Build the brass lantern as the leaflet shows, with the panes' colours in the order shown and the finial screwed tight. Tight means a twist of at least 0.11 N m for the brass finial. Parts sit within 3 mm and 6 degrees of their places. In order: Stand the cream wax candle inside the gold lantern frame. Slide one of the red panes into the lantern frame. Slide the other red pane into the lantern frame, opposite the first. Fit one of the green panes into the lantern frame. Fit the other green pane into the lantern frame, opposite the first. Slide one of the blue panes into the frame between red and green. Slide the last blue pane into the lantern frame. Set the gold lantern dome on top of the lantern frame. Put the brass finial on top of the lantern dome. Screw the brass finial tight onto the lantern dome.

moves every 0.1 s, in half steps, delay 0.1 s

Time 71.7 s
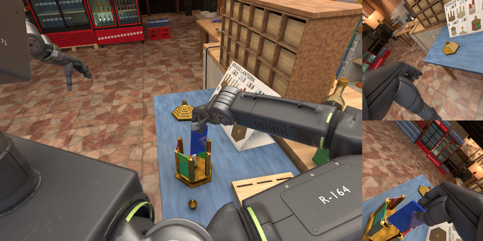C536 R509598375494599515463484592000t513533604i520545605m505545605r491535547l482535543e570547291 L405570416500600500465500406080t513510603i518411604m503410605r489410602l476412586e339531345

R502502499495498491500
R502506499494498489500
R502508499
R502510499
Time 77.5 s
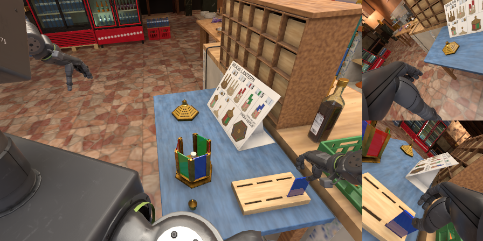C536 R591629353497599515483484597026t512520604i519559605m505558605r492534556l482533550e574565259 L406570416500600500465500406080t513510603i518411604m503410605r489410602l476412586e339531345

hold
hold
R497500499500500500500
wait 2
R500514500t500502500i501498500m500498500
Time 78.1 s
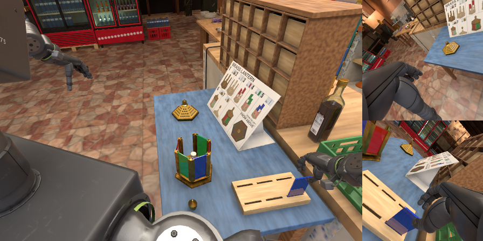C536 R591630353498599515483484597026t512520604i519559605m505558605r492534556l482533550e574565259 L406570416500600500465500406080t513510603i518411604m503410605r489410602l476412586e339531345

R500528500t500504500i501496500m500496500
R501538502t500500501i500501500m500501500
R501538502t500505500i499499500m500498500r500500499
R501526502t500501500i500498500r500500499
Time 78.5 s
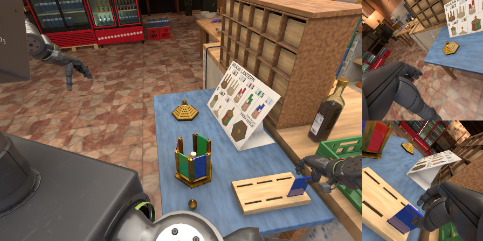C536 R592635354497599515483484597023t512522605i520558605m505557605r492534556l482533550e574566261 L406570416500600500465500406080t513510603i518411604m503410605r489410602l476412586e339531345

Rt500503499i500498500m500498500
R497504499t501507498i500496499m500497499r500500499l500500499
R498500496500500500500t500501500i500501500m501500500r500500501l500499500
Rt500504500i500499500m500498500r500500499l500500499
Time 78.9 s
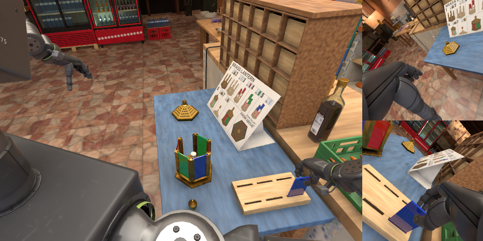C536 R592637354497599515483484597014t513528603i520554605m505554604r492534555l482533549e574567262 L406570416500600500465500406080t513510603i518411604m503410605r489410602l476412586e339531345

R499498498t500506498i500497499m500497499r500500498l500500498
Rt500502501i500497501m500496501r500500501l500500501
R497500499t500501501i500497501m500497501
Ri500497501m500497501
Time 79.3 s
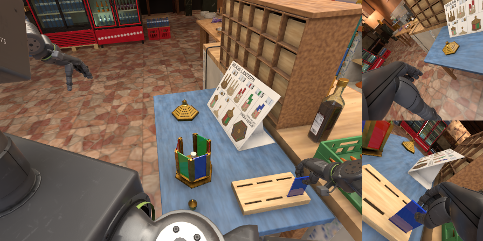C536 R592637354497599515483484597009t513530604i520552606m505550605r492534555l482533550e574567262 L406570416500600500465500406080t513510603i518411604m503410605r489410602l476412586e339531345

Rt500503501i500494500m500495500
Rt500504500i500494500m500494500
Rt500505500i500494500m500494500
Rt500503499i500498499m500499499
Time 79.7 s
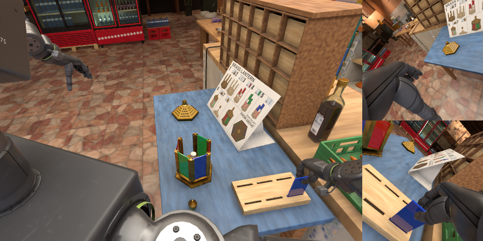C536 R592637354497599515483484597002t513532605i520546606m505546606r492534556l482533550e574567262 L406570416500600500465500406080t513510603i518411604m503410605r489410602l476412586e339531345

Rt500508497i499497498m500498498r500500499l500500499
R499486498t501512495i499496498m499496497r500500497l501500498
R499464498t501513495i499495498m499494497
R496428500i499494498r500500497l501500498
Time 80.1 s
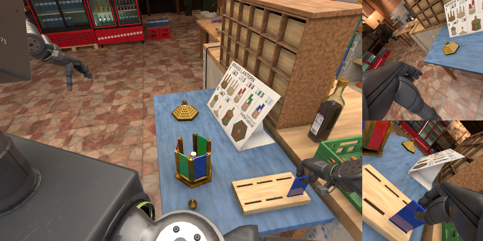C536 R592636354497599515483485597000t513534604i520546606m505546605r492534554l483533549e574566262 L406570416500600500465500406080t513510603i518411604m503410605r489410602l476412586e339531345

R487392505500498500500t501511496m500493497l501500498
R467372515r500500498l500500498
R441370529500496500500r500500498l500500498
R411390546500494500500
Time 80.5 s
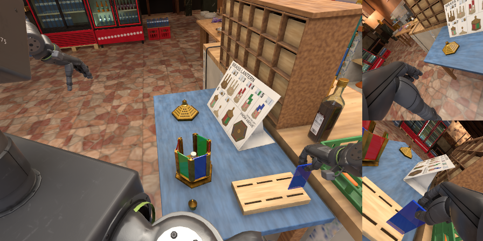C536 R588617356497599515482484597000t513534604i520546605m506546605r492534551l482533546e573564257 L406570415500600500465500406080t513510603i518411604m503410605r489410602l476412586e339531345

R386418559500492500500m499494497r500500498l500500498e505474531 Le503498501
R370444567500492500500
R362460572500492500500
R359468571501492502500r500501498l500501499
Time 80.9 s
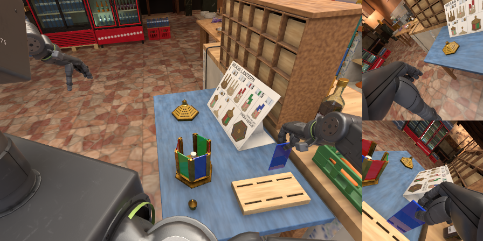C536 R568606366497599515478485596000t513534604i520546605m505546605r492533549l482533544e574560264 L406570416500600500465500406080t513510603i518411604m503410605r489410602l476412586e340531345

R355472573501490502500
R355474573501490502500e496460598
R355474573501490502500e489456606
R357474572503492501500e479452613
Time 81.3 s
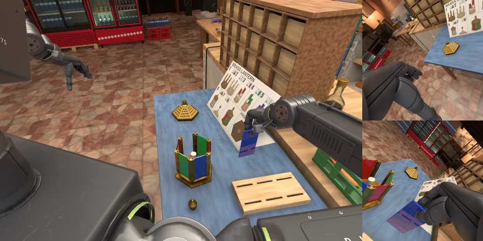C536 R545602379496599514473485595000t513534604i520546605m505546605r492534548l482534544e574554279 L406570416500600500465500406080t513510603i518411604m503410605r489410602l476412586e340531345

R357474572502492499500e471454615
R357474572502492499500e461456621
R357474572503490501500e450460622
R360474573501490502500e442464620
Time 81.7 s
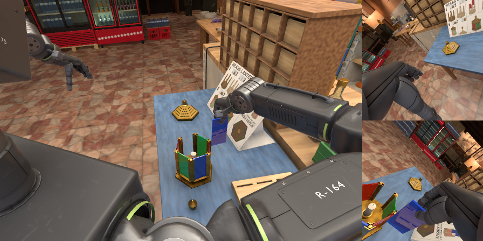C536 R522598391496599514468485594000t513534604i520546605m505546605r492534548l482534544e568546298 L405570416500600500465500406080t513510603i518411604m503410605r489410602l476412586e339531345

R363474571501490502500e435470615
R383484561e438480599
R412504543503496501500
R447514524503498501500
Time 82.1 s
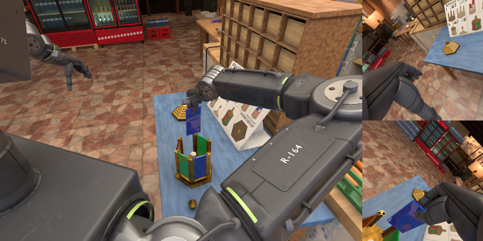C536 R502596401495599514464485592000t513534604i520546605m505546605r492534548l482534544e558542315 L405570416500600500465500406080t513510603i518411604m503410605r489410602l476412586e339531345

hold
hold
R502500499
hold
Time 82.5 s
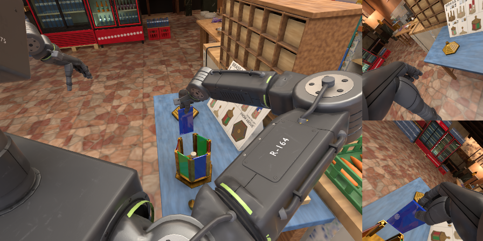C536 R499597403495599515464484592000t513534604i520546605m505546605r492534548l482534544e556543318 L405570416500600500465500406080t513510603i518411604m503410605r489410602l476412586e339531345

hold
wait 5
R502498495
hold
hold
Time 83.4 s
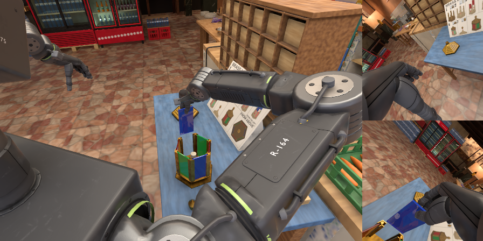C536 R499598403495599515464484592000t513534604i520546605m505546605r492534548l482534544e557543317 L405570416500600500465500406080t513510603i518411604m503410605r489410602l476412586e339531345

Rt502511496i498493497m500493496r500501499l500501499
hold
hold
R501500497
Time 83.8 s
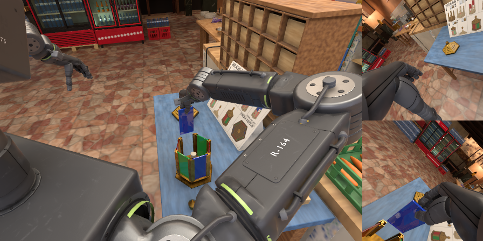C536 R499597403495599515464484592000t513533604i520545605m506545605r492535547l482535543e557543317 L405570416500600500465500406080t513510603i518411604m503410605r489410602l476412586e339531345

R503506496499498498500
R503510496
R503512496
R501512497497500499500
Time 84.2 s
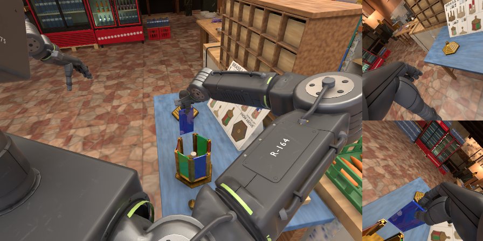C536 R499599403495599514463485592000t513533604i520545605m506545605r492535547l482535543e557543318 L405570416500600500465500406080t513510603i518411604m503410605r489410602l476412586e339531345

R501512497i499495498m498495497r499501500
R501512497
R501512497
R501512497
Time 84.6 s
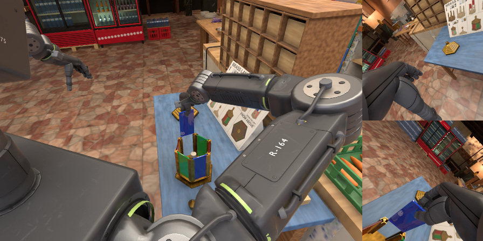C536 R499601403496599513463486592000t513533604i520546605m505545605r491536547l482535543e556544318 L405570416500600500465500406080t513510603i518411604m503410605r489410602l476412586e339531345

R501512497
R501498497
hold
hold
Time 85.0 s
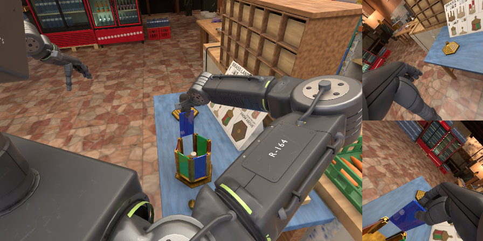C536 R499601403496599513463486592000t513533604i520546605m504545604r491536547l482535543e556545318 L405570415500600500465500406080t513510603i518411604m503410605r489410602l476412586e339531345

hold
hold
hold
R502492495
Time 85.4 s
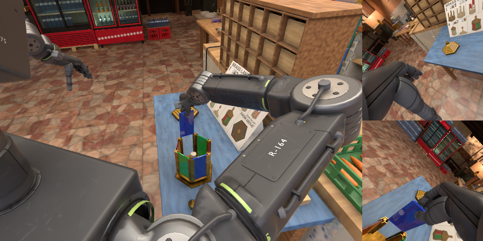C536 R499601403496599513463486592000t513533604i520546605m504545604r491536547l482535543e556545318 L405570416500600500465500406080t513510603i518411604m503410605r489410602l476412586e339531345

R503486496
R501480497
R501480497
R500484496
